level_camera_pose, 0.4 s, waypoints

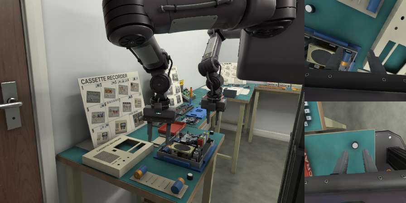R 313 332 963, 9 98 15, 87 0 -49, 30. L 33 310 688, 0 100 0, -98 0 21, 53. Base. Camera 1183, 1 24 97, 100 -3 0
R578583491509598515587500451030 L508578422500600500402500521053 B500500500

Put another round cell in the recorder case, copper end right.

L499576407500600500416500445053
